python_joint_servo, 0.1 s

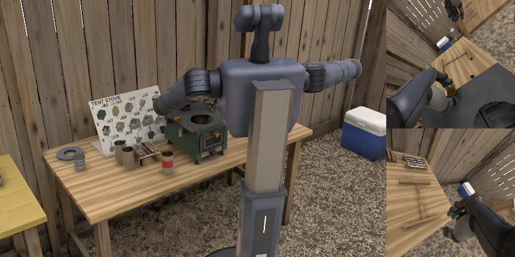R joints 79 59 -95 107 42 -73 89, 564 -321 979, 1 1 -100, 86 -50 0, 28, tips 15 25 124, 21 68 125, 4 69 125, -13 69 122, -28 71 109. L joints 50 23 -49 81 65 -68 -25, 596 53 952, 0 0 -100, -44 90 0, 20, tips 14 -30 124, 23 -65 125, 5 -65 125, -10 -43 56, -22 -42 51. Torso joints 779. Base. Camera -1336 480 1836, 88 -15 -46, -16 -99 1
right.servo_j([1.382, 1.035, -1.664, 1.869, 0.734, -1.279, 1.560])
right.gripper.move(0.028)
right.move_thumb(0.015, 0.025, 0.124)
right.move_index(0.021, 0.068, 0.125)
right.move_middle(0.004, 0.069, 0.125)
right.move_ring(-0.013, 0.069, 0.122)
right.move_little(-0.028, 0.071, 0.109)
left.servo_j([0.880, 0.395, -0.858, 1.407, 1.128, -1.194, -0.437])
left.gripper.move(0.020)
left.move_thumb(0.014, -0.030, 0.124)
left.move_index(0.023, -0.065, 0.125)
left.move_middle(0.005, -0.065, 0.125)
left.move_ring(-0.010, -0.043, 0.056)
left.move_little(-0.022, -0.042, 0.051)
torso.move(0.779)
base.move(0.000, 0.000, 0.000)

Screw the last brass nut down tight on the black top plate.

right.servo_j([1.383, 1.035, -1.664, 1.870, 0.734, -1.281, 1.560])
right.move_index(0.021, 0.069, 0.125)
right.move_middle(0.004, 0.068, 0.126)
right.move_ring(-0.013, 0.069, 0.121)
right.move_little(-0.028, 0.071, 0.110)
left.servo_j([0.873, 0.394, -0.859, 1.398, 1.128, -1.185, -0.448])
left.gripper.move(0.005)
left.move_thumb(0.018, -0.064, 0.109)
left.move_index(0.021, -0.046, 0.118)
left.move_middle(0.006, -0.048, 0.117)
left.move_ring(-0.010, -0.043, 0.055)
left.move_little(-0.021, -0.041, 0.052)
